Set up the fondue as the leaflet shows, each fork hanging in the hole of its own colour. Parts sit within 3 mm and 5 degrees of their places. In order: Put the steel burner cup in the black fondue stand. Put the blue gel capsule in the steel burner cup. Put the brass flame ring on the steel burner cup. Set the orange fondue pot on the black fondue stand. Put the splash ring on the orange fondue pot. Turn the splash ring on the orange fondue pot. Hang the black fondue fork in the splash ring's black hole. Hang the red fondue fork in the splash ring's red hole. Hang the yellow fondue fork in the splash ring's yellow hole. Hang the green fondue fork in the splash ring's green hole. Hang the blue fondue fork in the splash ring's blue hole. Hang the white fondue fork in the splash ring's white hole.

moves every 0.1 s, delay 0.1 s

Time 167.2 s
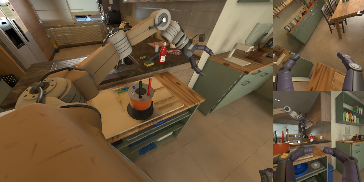C542 R602591264505475597600506496023t500480630i500519630e568603148 L583553361582552476447551432103t500561646i500441647e479531353 E550542

L473504524532515502500t500494500i500512500
L473505522531516503500t500493500i500512497
L471506522531517504500t500493500i500512493
L469509522529518505500t500492500i500513487
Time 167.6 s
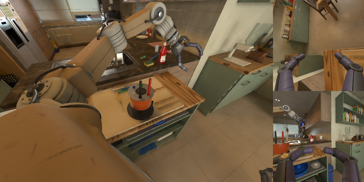C542 R602591264505475597600506496023t500480630i500519630e568603147 L572556372576563485435571474081t500553646i500456645e475524353 E550542

L467511522529520505500t500492499i500512487
L467512520528520506500t500492496i500511491
L464514519527521507500t500492492i500510495
L463515519526523508500t500491489i500509498
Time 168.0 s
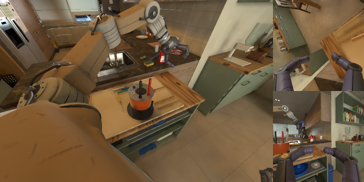C542 R602591264505475597600506496023t500480630i500519630e568603147 L559561382567574493429567523056t500543644i500471632e469520353 E550542

L462517518524523509500t500488487i500506499
L461519517524524509500t500490491i500505500e485491499
L459521515523525510500t500492495i500504500e484494500
L457522514521527510500t500494499
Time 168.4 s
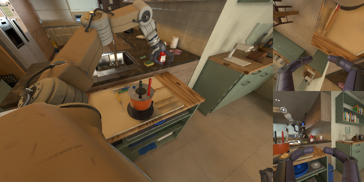C542 R603591264505475597600506496023t500480630i500519630e568603147 L542570390556583499438543566035t500530631i500478631e462517353 E550542

L457523512519527511500t500495500
L456525511518527511500t500493500
L454527510517529511500t500496499i500503499
L454529508515529512500t500493497i500509496
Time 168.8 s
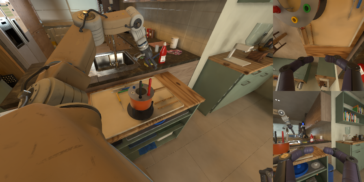C542 R603592265505475597600506496023t500480630i500519630e568603148 L524581396544590503466513593025t500523630i500481630e455517354 E550542

L453531506514530512500t500500499i500503499e486512503
L453531504513530512500t500496498i500507497e484515503
L451534502511531512500t500500502i500495503e483517503
L450535500509532512500i500495502
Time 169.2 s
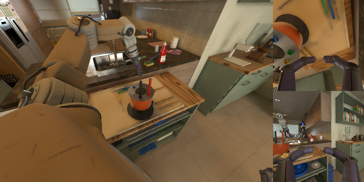C542 R603591265505476597600506496023t500480630i500519630e568603147 L504594399530595505509492599016t500519628i500487628e447521355 E550542

L450536498507533512500t500501502
L450538497506533512500e486518501
L452538494505532511500e484520500
L451540492503532511500e484519499
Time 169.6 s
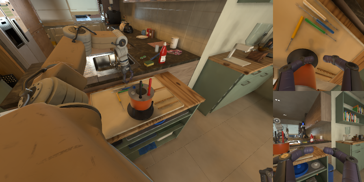C542 R603591265505476597600506496023t500480630i500519630e569603148 L483611399516599504554488583021t500519630i500481630e440528355 E550542

L453540491501531510500e487519499
L457539491500529509500e490521500
L465536491500524507500e492521499
L474531492499517505500e497517501
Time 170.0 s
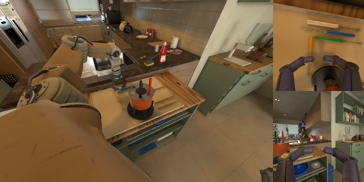C542 R603591265505476597600506496023t500480630i500519630e569603147 L464628396504600501585496552022t500519630i500481630e434536354 E550542

L486522495500510503500
L494513497
L499505498500501500500
L500500499500500500500
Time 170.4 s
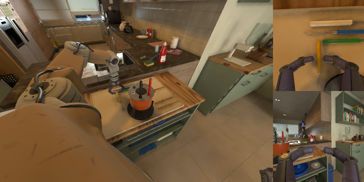C542 R603591265505476597600506496023t500480630i500519630e569603147 L458637394500600500591500541022t500519630i500481630e432541354 E550542

L500498499
hold
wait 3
L502497498
hold
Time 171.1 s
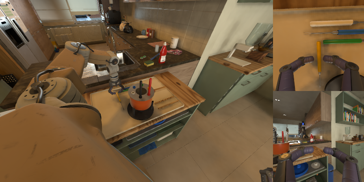C542 R603591265505476597600506496023t500480630i500519630e569603148 L458637394500600500591500541022t500519630i500481630e433541354 E550542

hold
hold
L501503499
L502509498
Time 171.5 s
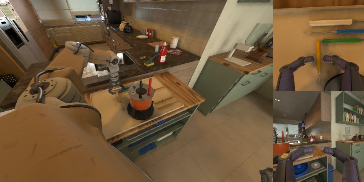C542 R603591265505475597600506496023t500480630i500519630e569603148 L459637394500600500591500541022t500519630i500481630e433541354 E550542

L502516498
L501518498
L500515498
L500509498
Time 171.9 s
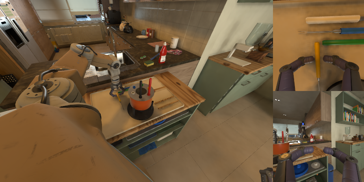C542 R603591265505476597600506496023t500480630i500519630e569603148 L460645394500600500591500541022t500519630i500481630e435544355 E550542

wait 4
Lt500501500
hold
hold
hold
L500499499
L500500499t500495500i500505500
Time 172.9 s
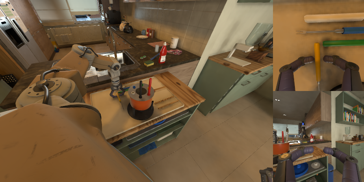C542 R603591265505475597600506496023t500480630i500519630e569603148 L460646394500600500591500541022t500520630i500481630e436545355 E550542

hold
hold
Lt500497501i500504501
Li500504501
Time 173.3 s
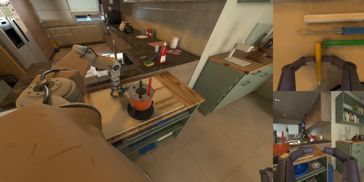C542 R603591265505476597600506496023t500480630i500519630e569603148 L460646394500600500591500541013t500515629i500485630e436545355 E550542

Lt500498501i500504501
Lt500499499i500504498
Lt500493495i500512492
Lt500488491i500520486
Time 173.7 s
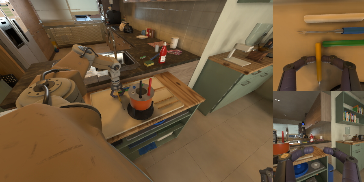C542 R603591265505475597600506496023t500480630i500519630e569603148 L460646394500600500591500541010t500514630i500488630e436545355 E550542

Lt500487491i500521485
Lt500486492i500521487
hold
hold
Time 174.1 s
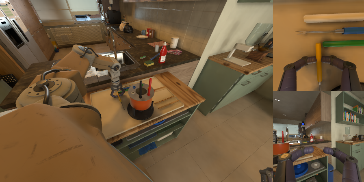C542 R603591265505475597600506496023t500480630i500519630e569603148 L460647394500600500591500541007t500513628i500489629e436545355 E550542

L500497498
L500495498
L500490499
L501484499500501499500
L504477499501503496500
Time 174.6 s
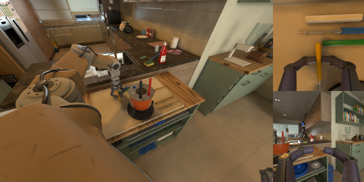C542 R603591265505475597600506496023t500480630i500519630e569603147 L460644394500600500591500541007t500513629i500489629e436544355 E550542

L509469499502505491500
L515461498503509484500
L520455497505513479500
L525450496507516475500
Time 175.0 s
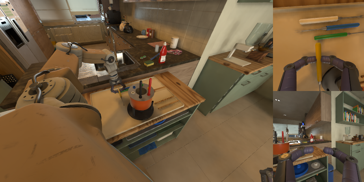C542 R603591265505475597600506496023t500480630i500519630e569603147 L465631394517599503593483532007t500513629i500489629e426541352 E550542

L528448494508517473500
L529448492509518473500
L529446490510519473500
L528447488511520475500
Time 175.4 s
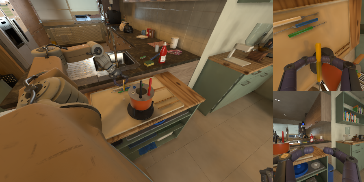C542 R603591265505475597600506496023t500480630i500519630e569603148 L477610392553585506585447504007t500513629i500489629e412542344 E550542

L528447488512520475500
L527450487513520476500
L526451486514520476500e495506495
L524454486515520476500e498507497
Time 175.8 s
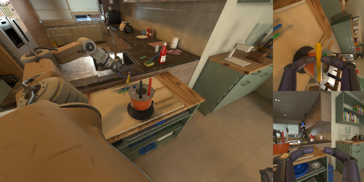C542 R603591265505475597600506496023t500480630i500519630e569603148 L490588387579561500559424471007t500513629i500489629e406544339 E550542

L523457486516520477500
L521461486517520478500
L520464486518519479500
L519468486519518479500
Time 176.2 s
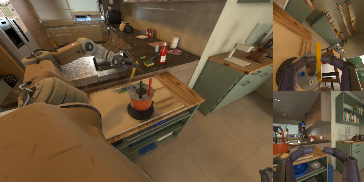C542 R603591265505476597600506496023t500480630i500519630e569603148 L500570381593535486520422440007t500513629i500489629e406545339 E550542

L518471487520518480500
L518475487520517481500
L517479487519516482500
L516482488517514484500
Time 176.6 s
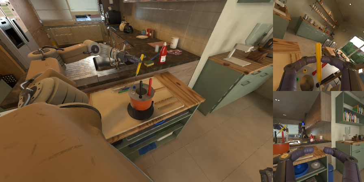C542 R603591265505476597600506496023t500480630i500519630e569603148 L508559376594515469483442420007t500513629i500489629e409543342 E550542

L514486490515512486500
L513488490514510488500
L513490490514509488500
L514490489515509488500
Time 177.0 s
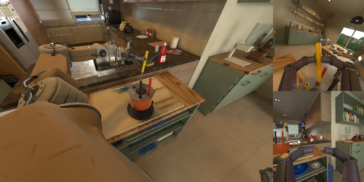C542 R603591265505476597600506496023t500480630i500519630e569603148 L513553372589506455460466415007t500513629i500489629e416540347 E550542

L516491488516510488500
L516494489515509489500
L514499490513508490500
L508502493508505493500
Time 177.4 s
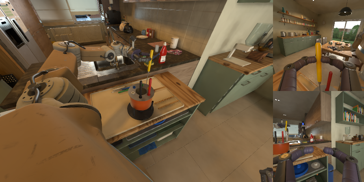C542 R603591265505476597600506496023t500480630i500519630e569603148 L520552368583503444445493417007t500513629i500489629e425540352 E550542

L504503495504502496500
hold
hold
L500498498
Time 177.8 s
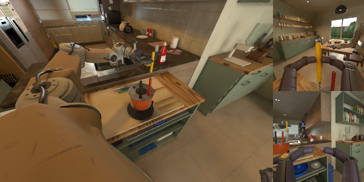C542 R603591265505475597600506496023t500480630i500519630e569603148 L521553367581502442442500419007t500513629i500489629e429542353 E550542

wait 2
L500499498
L500501497
L500502496e505500502
L499503496
